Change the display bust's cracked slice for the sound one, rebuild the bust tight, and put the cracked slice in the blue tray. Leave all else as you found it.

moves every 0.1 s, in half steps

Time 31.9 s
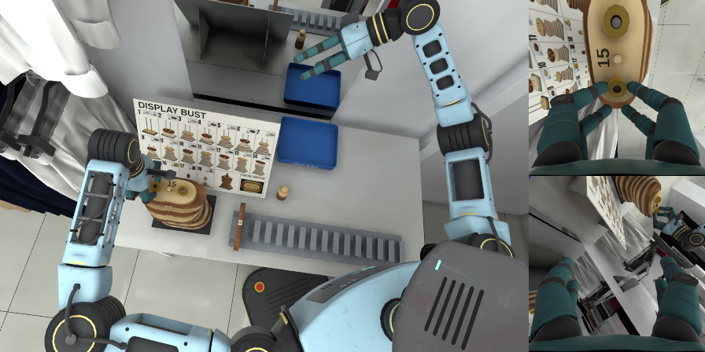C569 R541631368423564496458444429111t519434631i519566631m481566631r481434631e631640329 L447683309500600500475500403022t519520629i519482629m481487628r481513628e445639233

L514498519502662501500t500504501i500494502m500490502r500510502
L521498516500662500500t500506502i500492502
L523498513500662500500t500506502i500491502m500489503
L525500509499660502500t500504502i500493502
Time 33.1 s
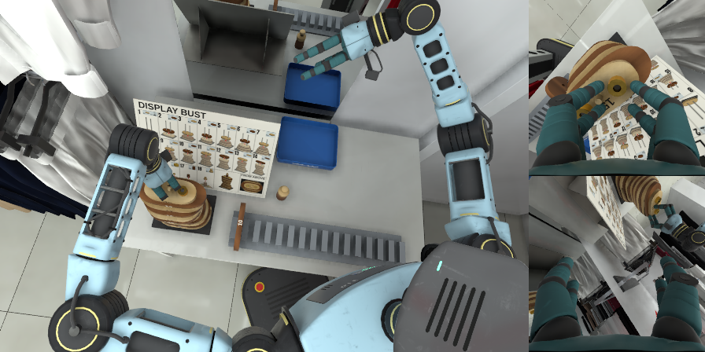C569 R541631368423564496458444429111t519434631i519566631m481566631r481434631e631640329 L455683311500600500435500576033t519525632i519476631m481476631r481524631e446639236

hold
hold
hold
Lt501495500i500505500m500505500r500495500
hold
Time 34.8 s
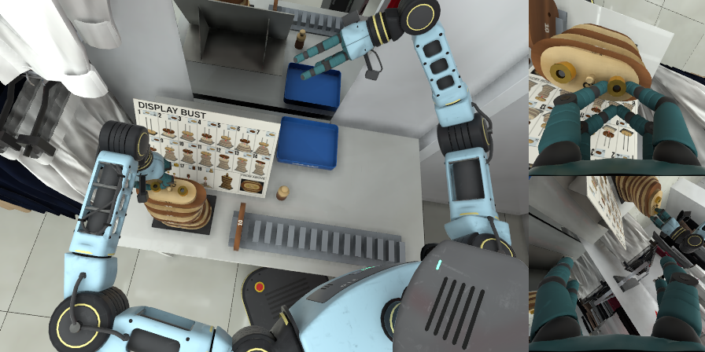C569 R541631368423564496458444429111t519434631i519566631m481566631r481434631e631640329 L450683313500600500403500475018t518517630i519483631m481494627r481505627e446638236

L481498485500348500500
L484498480500350500500
L488498477500350500500t500483493i500527487m500514492r500485492
L493498476502350501500
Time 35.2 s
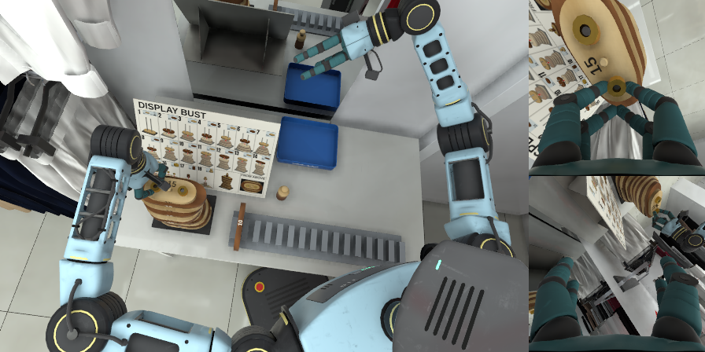C569 R541631368423564496458444429111t519434631i519566631m481566631r481434631e631640329 L447683310500600500454500411018t518516630i519483631m481494627r481505627e445638234

L498498474502348501500
L503498474500348500500t500484493i500526488m500513493r500487492e497500480
L507498474501348498500i500525488e497494480
L513498477501350498500t500485494r500487493
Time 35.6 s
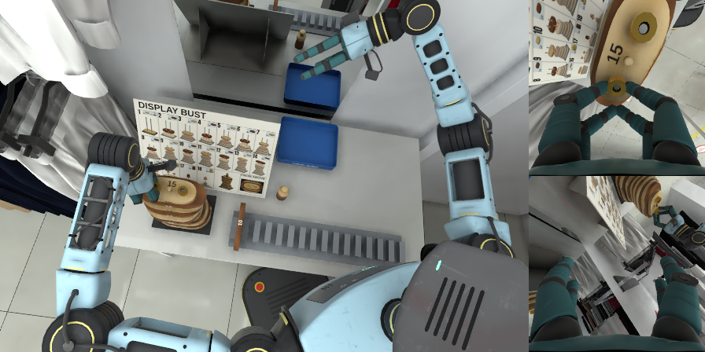C569 R541631368423564496458444429111t519434631i519566631m481566631r481434631e631640329 L447683306500600500535500406018t518517630i519483631m481494627r481505627e444639230

L516498479500350500500i500526487
L520498484500350500500t501484493i500527487r500486492
L523498488500348500500
L525498491500348500500
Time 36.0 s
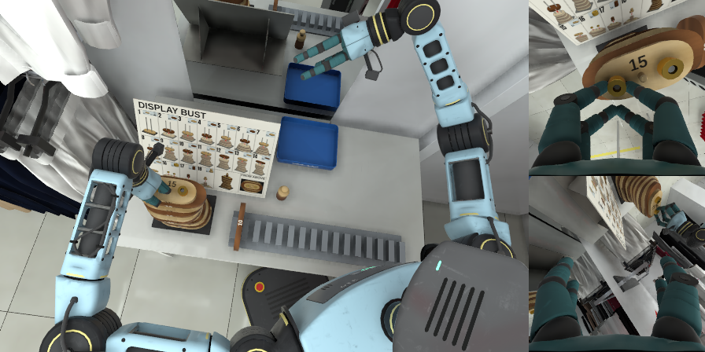C569 R541631368423564496458444429111t519434631i519566631m481566631r481434631e631640329 L449682304500600500593500463018t519517630i519483631m481494627r481505627e444639228

L525498496501348498500e502496505
L526498503503348499500t500483493m500514492r500485492e501494510
L520498504502374501500
L514498503500418500500i500528486m500515492r500485491
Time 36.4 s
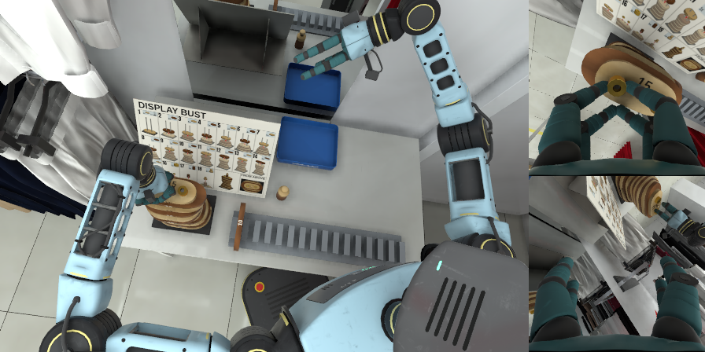C569 R542631368423564496458444428111t519434631i519566631m481566631r481434631e631640329 L453682304500600500590500543018t519517630i519483631m481494627r481505627e444638228

hold
hold
hold
hold
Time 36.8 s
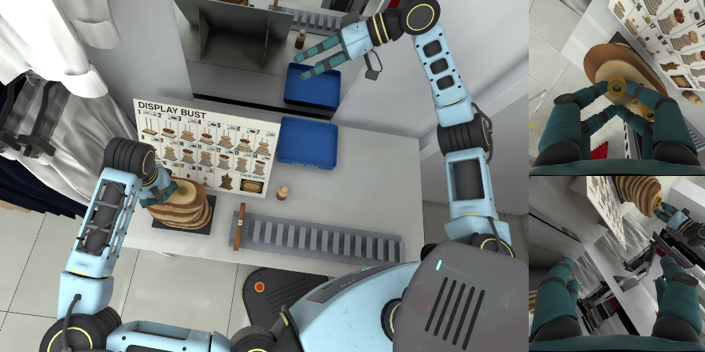C569 R541631368423564496458444429111t519434631i519566631m481566631r481434631e631640329 L454682304500600500582500558018t519517630i519483631m481494627r481505627e444638229

Lt500487495i500521491m500511494r500489494
L499500497502504501500t500496498i500507497m500504498r500496498
L499500497502514501500t500501500i500499500m500499500r500501500
L496498495500532500500t500503500i500497500m500497500r500503500
L490498492500572500500t500504500i500495500m500495500r500505500
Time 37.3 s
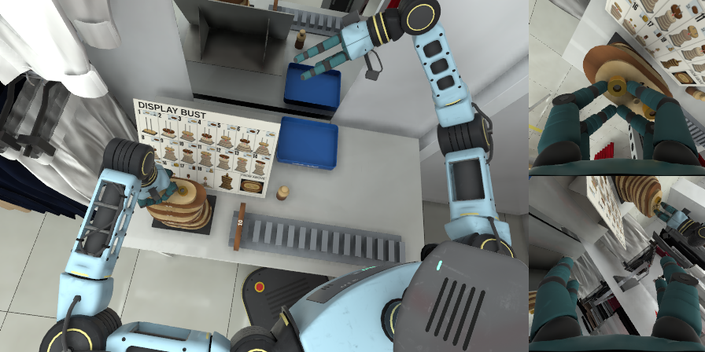C569 R542631368423564496458444429111t519434631i519566631m481566631r481434631e631640329 L453682304500600500587500549023t519520630i519481631m481492627r481508627e444638228

L483500493500612500500t500507500i500493500m500488502r500512502
L478500495500642500500t500505500i500496500m500487503r500513503
L478498499499656502500t500502500m500489503r500512503e502498505
L477498503499660502500t499500501m500493502e501496510
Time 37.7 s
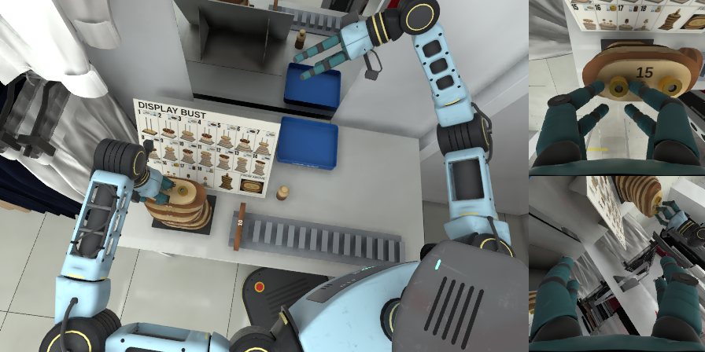C569 R541631368423564496458444429111t519434631i519566631m481566631r481434631e631640329 L450682304500600500597500476030t519522630i519476631m481479630r481520630e444639227

L482498508499662502500m500496501r500505501e502494513
L485498515500662500500t499502501
L488498518500662500500t500501500
L492500523500662500500
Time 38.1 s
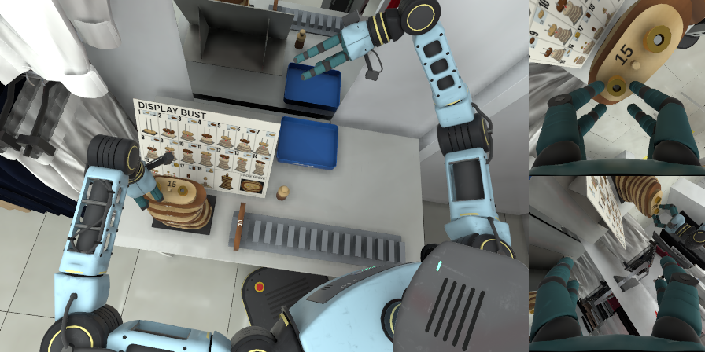C569 R541631368423564496458444429111t519434631i519566631m481566631r481434631e631640329 L447682306500600500541500409032t518525631i519476631m481477631r481524631e444638229

L496500523499662502500
L503498524499662502500m500499500
L508498523499660502500t500499500e507498529
L513498521500660500500e506496526
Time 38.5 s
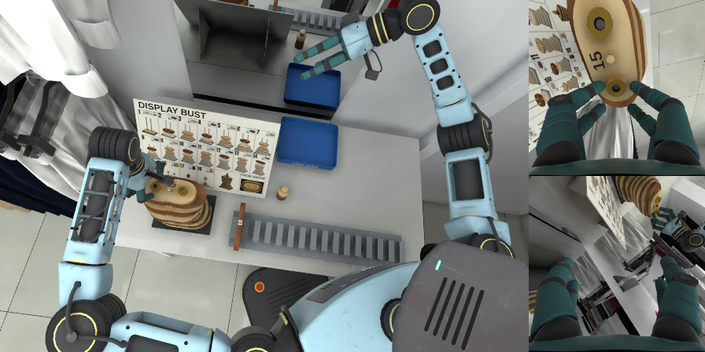C569 R541631368423564496458444429111t519434631i519566631m481566631r481434631e631640329 L447682310500600500455500411032t519524631i519476631m481476631r481524631e445639233

L520498518500662500500e505494519
L523498513500662500500
L526498507500662500500
L528498504500662500500
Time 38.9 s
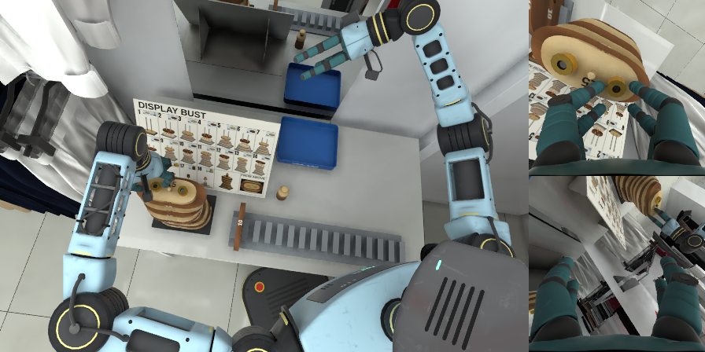C569 R541631368423564496458444429111t519434631i519566631m481566631r481434631e631640329 L450682312500600500402500480032t519524631i519476631m481476631r481524631e446638236

L529500498500662500500
L527500492500660500500e501496498
L526500487500652500500i500496501
L518498487502610501500
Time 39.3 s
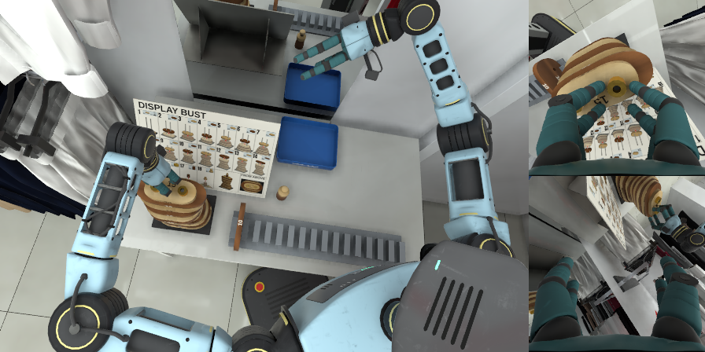C569 R541631368423564496458444429111t519434631i519566631m481566631r481434631e631641329 L454683312500600500422500562031t519524631i519476631m481476631r481524631e446638236

L509498491500564500500
Li500500501
hold
hold
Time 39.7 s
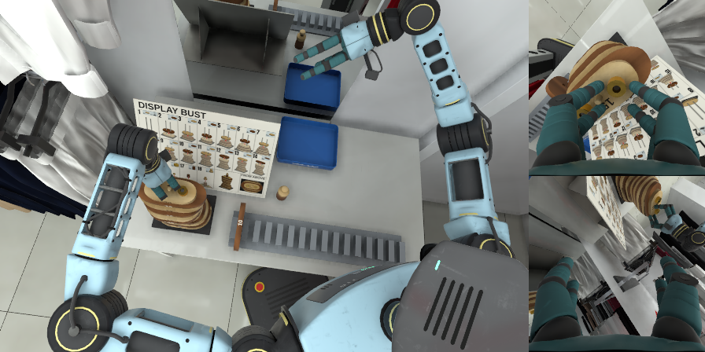C569 R541631368423564496458444429111t519434631i519566631m481566631r481434631e631641329 L455682311500600500435500576032t519524631i519476632m481476631r481524631e446638235

Li500500499
Lt500495500i500506499m500504500r500496500
hold
Lt500495500i500505500m500504500r500496500
Lt500495500i500504500m500504500r500496500
Lt500499500i500499500m500504500r500496500
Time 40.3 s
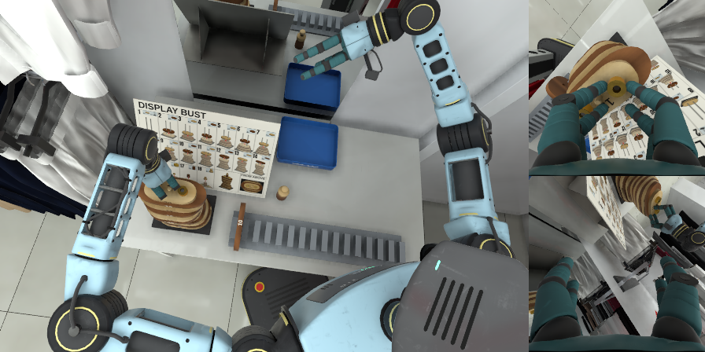C569 R541631368423564496458444429111t519434631i519566631m481566631r481434631e631641329 L455682311500600500434500575022t519519631i519480631m481480631r481520631e446638235

Lt500501500i500499500m500504500r500496500
L500498500500474500500t500496499i500506499m500504499r500496499
L495496504500430500500t500488496i500517494m500513495r500486495
L489496508500388500500t500481492i500527488m500522489r500477489
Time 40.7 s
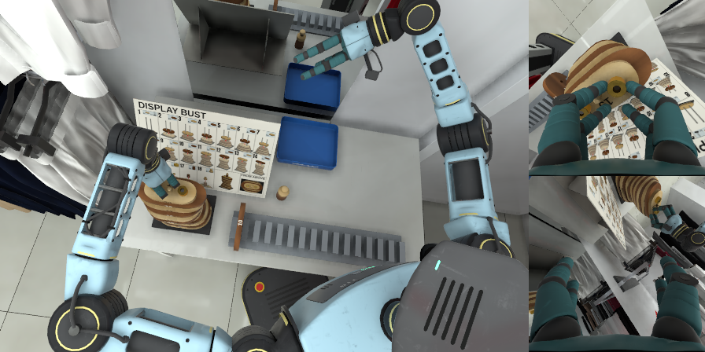C569 R541631368423564496458444429111t519434631i519566631m481566631r481434631e631641329 L454682311500600500425500567020t519518631i519482631m481486630r481513630e446638236

L484496507502364501500t500480491i500528486m500523488r500477488
L482496504502354501500t500479491i500529486m500516491
L480496498502350501500m500515492r500486492e501496503
L481496494500350500500e500494500
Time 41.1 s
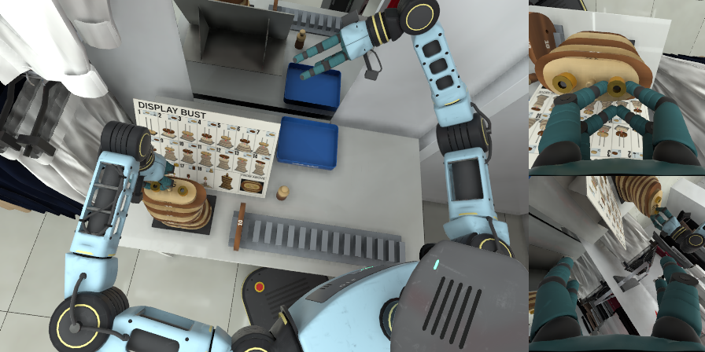C569 R541631368423564496458444429111t519434631i519566631m481566631r481434631e631641329 L451682313500600500400500496018t518517631i519483631m481494626r481505626e446639236

L481496489500348500500e498496495
L483496486500348500500e498498495
L486496481500348500500e498498492
L489496478500350500500
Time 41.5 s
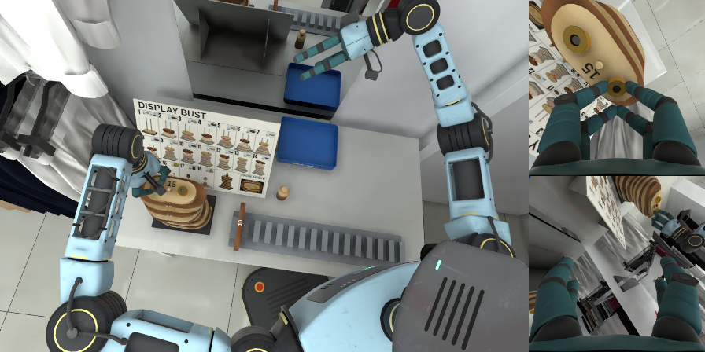C569 R541631368423564496458444428111t519434631i519566631m481566631r481434631e632640329 L448682311500600500437500423018t518516630i519483631m481494626r481505626e445638234

L493496476500350500500
L498496474500350500500
L503496474500350500500t500481492i500528486m500514493
L509496475500348500500e497500480
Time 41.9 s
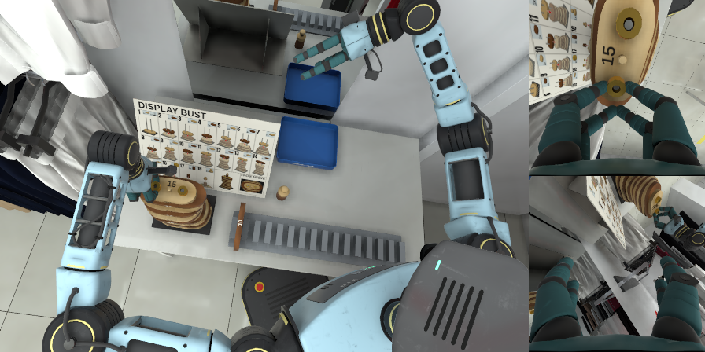C569 R541631368423564496458444429111t519434631i519566631m481566631r481434631e631641329 L447682307500600500515500401018t518516630i519482631m481494626r481505626e445639231

L513496477500348500500t500482492m500513493r500487493e498494483
L516496479501348498500t500482493i500527487
L520496484501350498500
L523496488501350498500t500483493m500512494r500488494
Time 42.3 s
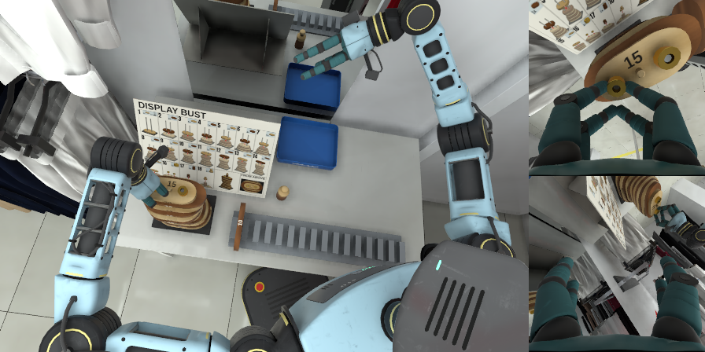C569 R541631368423564496458444429111t519434631i519566631m481566631r481434631e631640329 L449682304500600500584500445018t518516631i519482631m481494627r481505627e444638228

L525496491500350500500i500526488m500511494r500489494
L525496496500348500500t500484494i500525489m500510495r500490495
L525496500500348500500i500524489e502494508
L521496503500374500500m500509495r500491495
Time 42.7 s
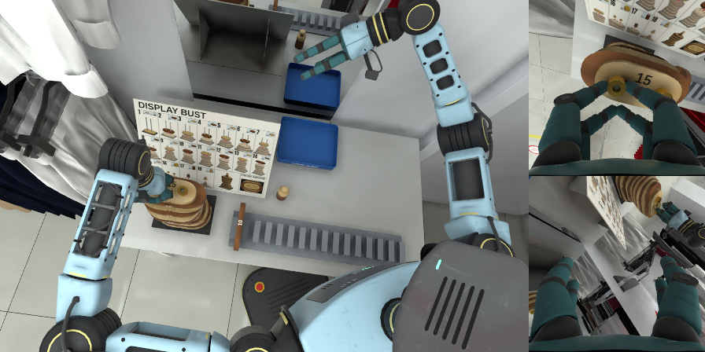C569 R541631368423564496458444429111t519434631i519566631m481566631r481434631e631640329 L452682304500600500597500525018t518516631i519483631m481494627r481506627e444638228

L515498502502418501500t500485494i500523490m500509496
Li500522490m500508496r500492496
L504498497
Lt500486495i500521491m500507497
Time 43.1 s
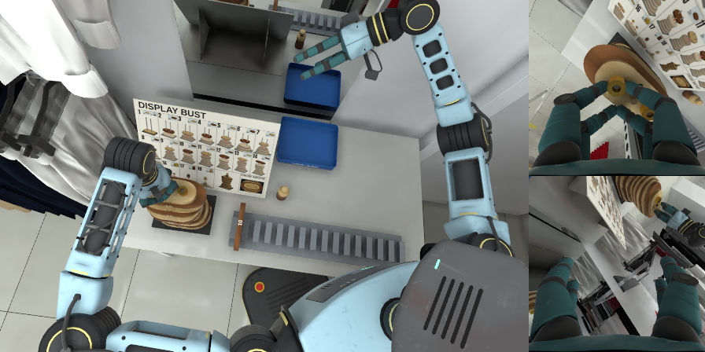C569 R541631368423564496458444429111t519434631i519566631m481566631r481434631e631641329 L454682304499600500582500557018t519516631i519482631m481494627r481506627e444638228

Lr500493497
Lt500489497i500516494m500505498r500495498
L502496497500502500500t500496499i500506498m500502499r500498499
L502498497500504500500t500501500i500499500m500499500r500501500
L500498496500514500500t500503500i500497500m500497500r500503500
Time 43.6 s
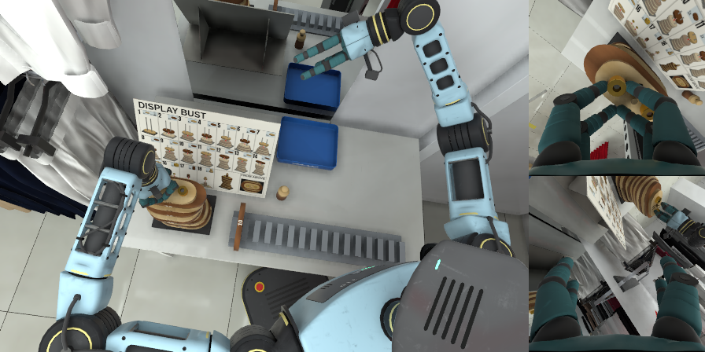C569 R541631368423564496458444429111t519434631i519566631m481566631r481434631e631641329 L454682304500600500582500557020t519518631i519481631m481493627r481507627e444638228

L497498494500532500500t500505500i500495500m500495500r500505500
L490498492500572500500t500507500i500493500m500489502r500512502
L483498493500612500500t500504500i500496500m500488503r500513503
L480498496500642500500m500489503r500511503
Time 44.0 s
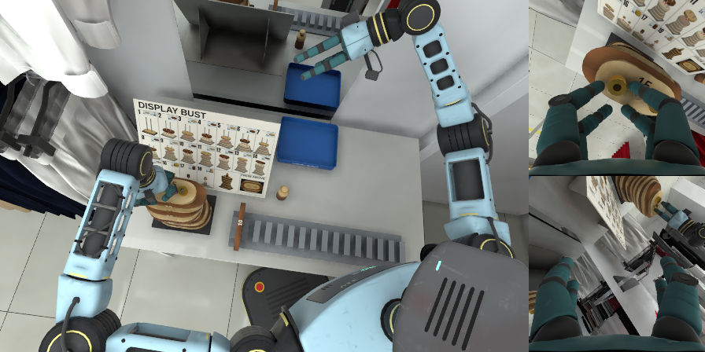C569 R541631368423564496458444429111t519434631i519566631m481566631r481434631e631641329 L453682303500600500596500528033t519524631i519475631m481484629r481516629e444638228

L477498501500656500500m500493502r500507502
L479500504499660502500i500501500m500495501r500504501e502498505
L482500508499662502500e502496517
L483498514499662502500t500502500r500502500e503496520
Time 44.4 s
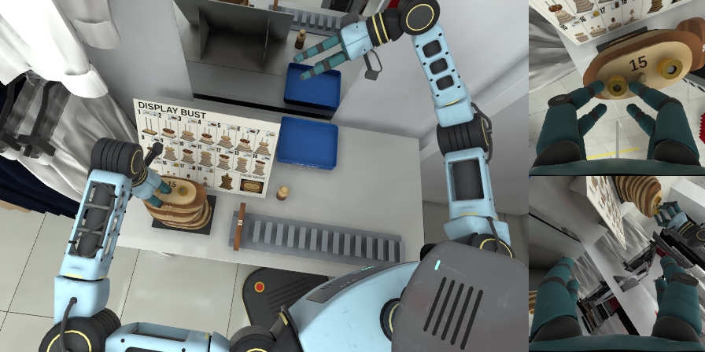C569 R541631368423564496458444428111t519434631i519566631m481566631r481434631e631641329 L449682304500600500583500445032t519524631i519476631m481477631r481523631e444638228

L488498518499662502500t500501500e503498523
L490498522500662500500e504500525
L498498524500662500500e505500528
L503498524500660500500e506498531
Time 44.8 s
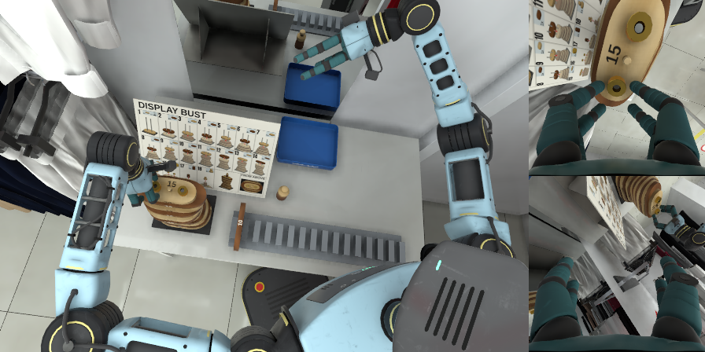C569 R541631368423564496458444429111t519434631i519566631m481566631r481434631e631641329 L447682308500600500509500400032t519525631i519476631m481476631r481524631e445638231

L508498523499660502500
L513498521499662502500
L520498518499662502500
L524498514500662500500
